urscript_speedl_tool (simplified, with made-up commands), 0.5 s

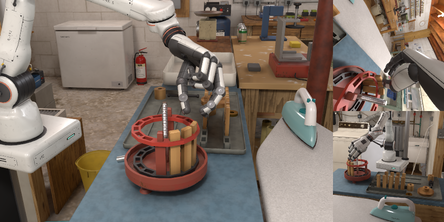R 68 322 806, -17 79 -59, 94 -5 -34, 24, tips 21 44 177, 34 89 178, 9 89 178, -14 57 94, -30 55 85. Base. Camera 538, -1 38 93, 100 2 0

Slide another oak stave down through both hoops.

speedl(in_tool([0.193, 0.041, -0.117, -0.05, -0.01, -0.14]), a=5)
rq_move(210)
set_thumb([0.000, 0.000, 0.000])
set_index([0.000, 0.000, 0.000])
set_middle([0.000, 0.000, 0.000])
set_ring([0.000, 0.000, 0.000])
set_little([0.000, 0.000, 0.000])
set_base([0.000, 0.000, 0.000])
